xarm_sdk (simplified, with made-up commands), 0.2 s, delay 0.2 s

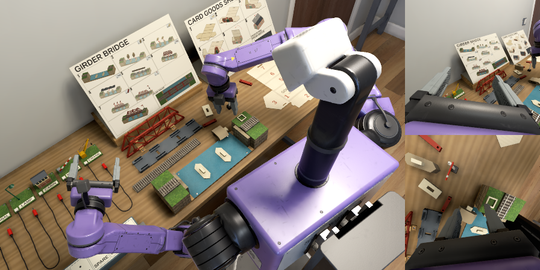R 493 -88 108, -9 -12 -99, -76 -63 15, 52. L 428 382 283, 90 -43 -9, -43 -83 -36, 94. Base. Camera -116 315 964, 53 -25 -81, -54 -84 -9
right.set_servo_cartesian([493.2, -88.5, 107.6, 171.4, -1.9, -49.9])
right.set_gripper_position(469)
left.set_servo_cartesian([428.1, 382.3, 282.9, -104.5, -68.1, -102.0])
left.set_gripper_position(850)
base.move(0.0, 0.0, 0.0)

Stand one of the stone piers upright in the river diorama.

right.set_servo_cartesian([490.1, -79.8, 99.9, 168.8, 10.2, -67.8])
right.set_gripper_position(659)
left.set_servo_cartesian([428.1, 382.2, 282.9, -104.4, -68.1, -102.0])
